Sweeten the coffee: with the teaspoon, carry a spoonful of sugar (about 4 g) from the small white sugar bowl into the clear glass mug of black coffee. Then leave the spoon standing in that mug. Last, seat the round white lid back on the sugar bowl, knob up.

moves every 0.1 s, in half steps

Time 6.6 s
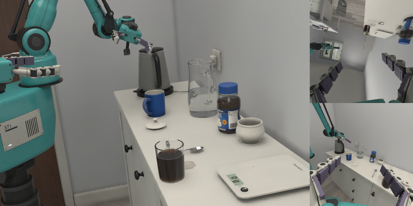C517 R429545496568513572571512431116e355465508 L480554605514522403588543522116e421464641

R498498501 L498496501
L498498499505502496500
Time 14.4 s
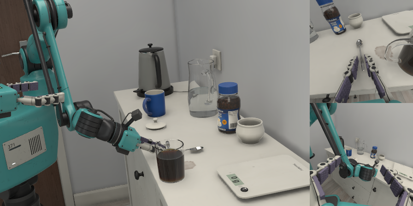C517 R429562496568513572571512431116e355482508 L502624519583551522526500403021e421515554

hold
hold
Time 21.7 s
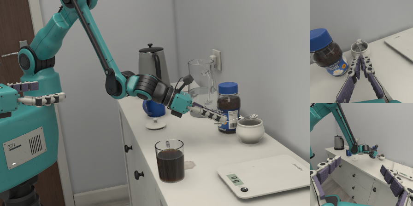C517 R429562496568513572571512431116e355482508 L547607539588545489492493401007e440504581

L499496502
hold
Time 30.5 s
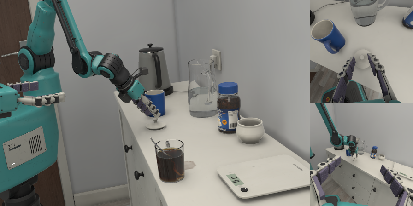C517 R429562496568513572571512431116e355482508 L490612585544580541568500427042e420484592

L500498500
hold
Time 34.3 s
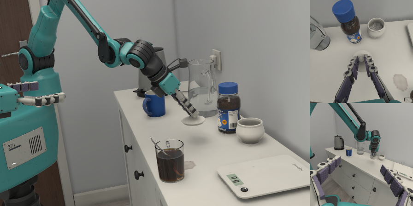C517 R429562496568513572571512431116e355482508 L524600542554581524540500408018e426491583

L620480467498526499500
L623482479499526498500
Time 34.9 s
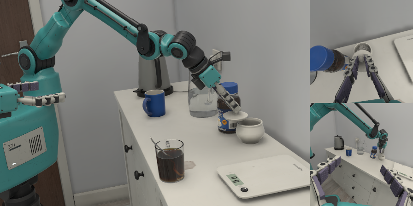C517 R429562496568513572571512430116e355482508 L559597536558581510516500401018e440503583

L577504510499516498500
L550508509499510498500
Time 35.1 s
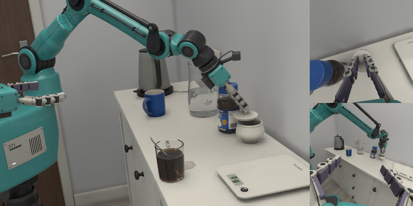C517 R429562496568513572571512431116e355482508 L566598537558581507512500401018e444507584

L527508507
L512504505
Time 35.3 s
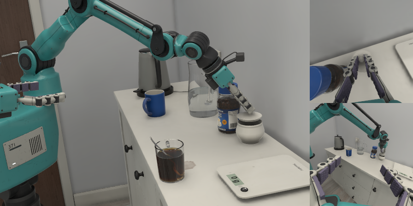C517 R429562496568513572571512431116e355482508 L568599537559581506510500401018e446509584

hold
hold
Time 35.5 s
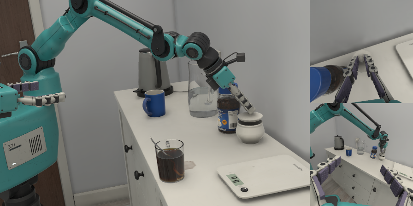C517 R429562496568513572571512431116e355482508 L568599537559581506510500401018e446509584

hold
hold
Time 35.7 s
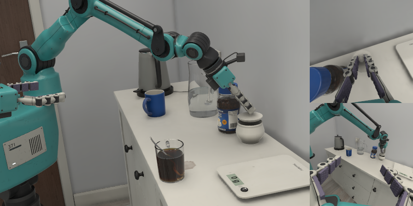C517 R429562496568513572571512431116e355482508 L568599537559581506510500401018e446509584

hold
L497496503
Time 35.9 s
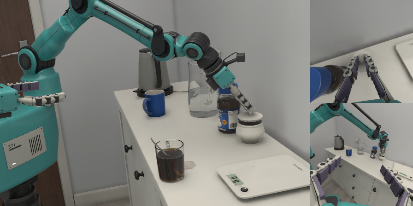C517 R429562496568513572571512431116e355482508 L568599537559581506510500401018e446509584

hold
hold
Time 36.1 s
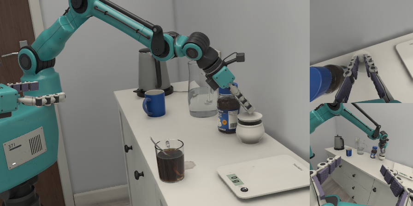C517 R429562496568513572571512431116e355482508 L568599537559581506510500401018e446509584

hold
L498496501
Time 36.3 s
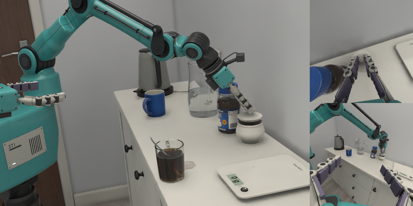C517 R429562496568513572571512431116e355482508 L568599537559581506510500401018e446509584

hold
hold
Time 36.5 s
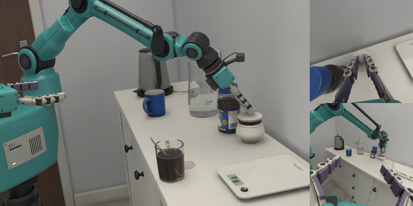C517 R429562496568513572571512431116e355482508 L568599537559581506510500401018e446509584

L498502501498500501500
L500508500
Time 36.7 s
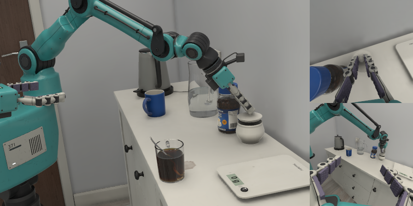C517 R429562496568513572571512431116e355482508 L568599537559581506510500401018e446509584

L500512500
L500512500499500502500
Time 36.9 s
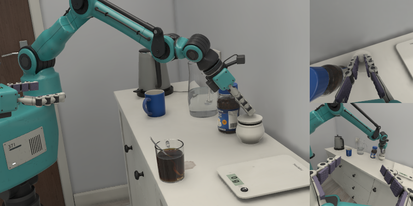C517 R429562496568513572571512431116e355482508 L568601537559581506510499401018e447510584

L498510501
L499510502
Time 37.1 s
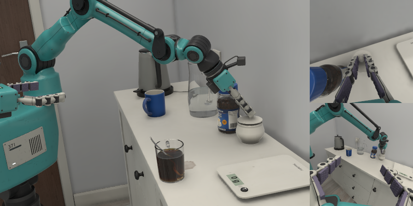C517 R429562496568513572571512431116e355482508 L568602537558582505510499401018e447511583

L499508502
L499504502
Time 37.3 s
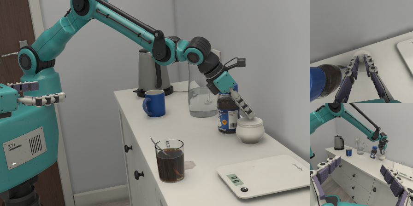C517 R429562496568513572571512431116e355482508 L568603537558581505510499401018e447511583

L498500501
L498500501
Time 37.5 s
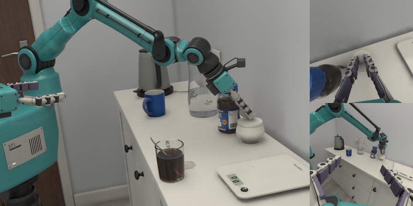C517 R429562496568513572571512431116e355482508 L568603537558581505510499401018e447511583

hold
hold
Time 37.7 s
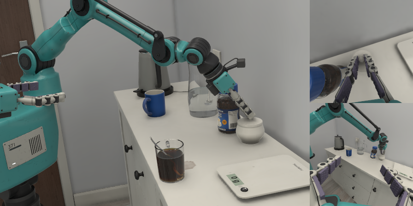C517 R429562496568513572571512431116e355482508 L568603537558581506510500401018e447511583

L498498501498500501516
hold
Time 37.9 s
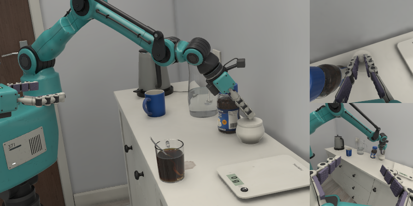C517 R429562496568513572571512431116e355482508 L568603537558581506510499401019e447511583

hold
L501498502
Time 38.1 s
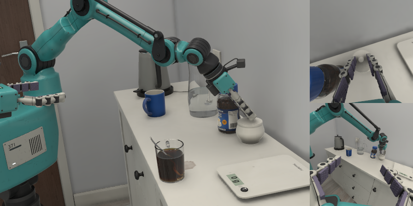C517 R429562496568513572571512431116e355482508 L568604537558581505510499401034e447511583

hold
hold
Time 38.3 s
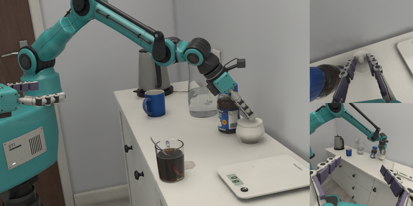C517 R429562496568513572571512431116e355482508 L568604537558581505510499401034e447511583

L494490502500500500509
L487480499
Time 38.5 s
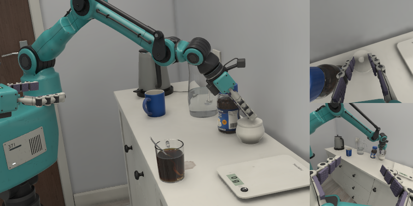C517 R429562496568513572571512431116e355482508 L568603537558581505510499401044e447511583

L475458499500502500520
L464434497
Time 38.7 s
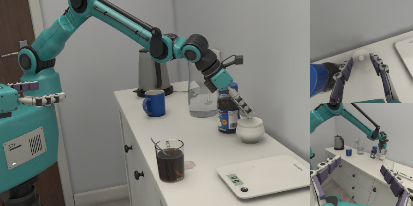C517 R429562496568513572571512431116e355482508 L566599537558581505510499400064e446509584

L455412496500500500532
L451398497
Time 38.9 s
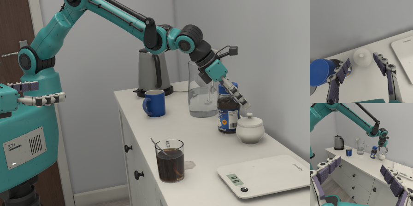C517 R429562496568513572571512431116e355482508 L562594536558581505510499400075e442503585

L458402497500500500523
L466416499
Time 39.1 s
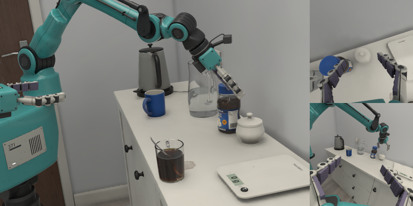C517 R429562496568513572571512431116e355482508 L558583536558581505510499400098e437498587

L479442499
L490470501
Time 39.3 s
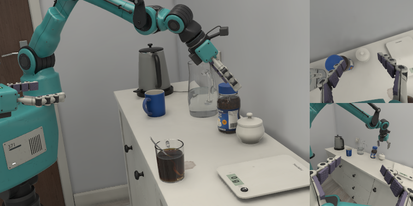C517 R429562496568513572571512431116e355482508 L556579536558582505510499400098e434495588

L496488501
hold
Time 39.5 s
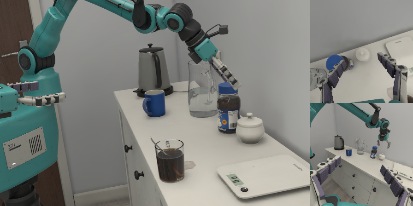C517 R429562496568513572571512431116e355482508 L556578536558582505510499400098e434494588

hold
hold
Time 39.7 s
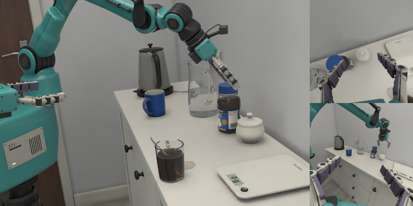C517 R429562496568513572571512431116e355482508 L556577536558581505510499400098e434494588

hold
hold
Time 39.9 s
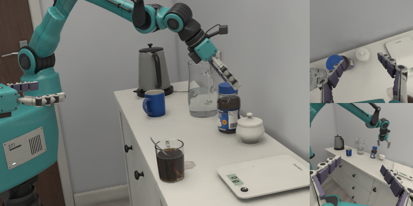C517 R429562496568513572571512431116e355482508 L556577536558581505510499400098e434494588

hold
hold
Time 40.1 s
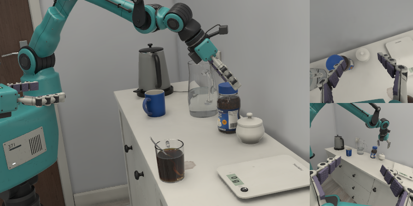C517 R429562496568513572571512431116e355482508 L556578536558581505510499400098e434494588

hold
hold
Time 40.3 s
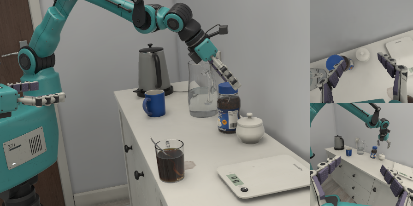C517 R429562496568513572571512431116e355482508 L556578536558581505510499400098e434494588

hold
hold
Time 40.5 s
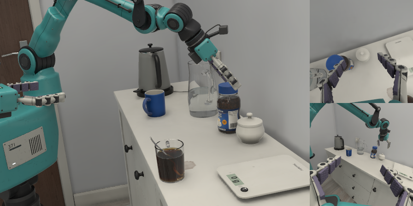C517 R429562496568513572571512431116e355482508 L556578536558581505510499400098e434494588

hold
hold
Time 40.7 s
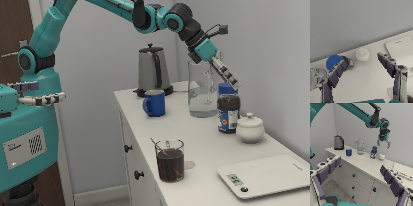C517 R429562496568513572571512431116e355482508 L556578536558581505510499400098e434494588

hold
hold
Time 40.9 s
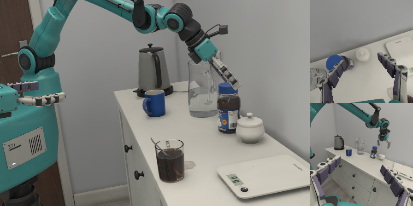C517 R429562496568513572571512431116e355482508 L556578536558581505510499400098e434494588

hold
hold
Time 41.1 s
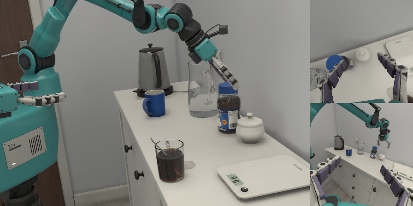C517 R429562496568513572571512431116e355482508 L556578536558581505510499400098e434494588

done
